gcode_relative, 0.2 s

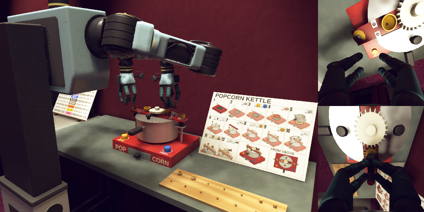R 463 -141 1055, 1 -10 -100, 100 -1 1, 1, tips 19 -9 129, 19 9 129, -19 13 131, -19 -13 131. L 404 66 1052, 0 0 -100, -41 -91 0, 33, tips 18 25 131, 19 -25 131, -19 -25 131, -19 25 131. Base. Camera -400 -687 1301, 79 56 -25, 57 -82 -1

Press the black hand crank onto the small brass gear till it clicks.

T1 G91 G1 X0.0 Y0.2 Z2.2 A0.0 B0.0 C0.0 S0.0
T1 M100 (thumb) 0.0 3.3 -2.2
T1 M100 (index) 0.0 -4.5 -3.4
T1 M100 (middle) 0.0 -4.7 -3.6
T1 M100 (ring) 0.0 4.6 -4.5
T2 G91 G1 X0.4 Y-0.1 Z-0.1
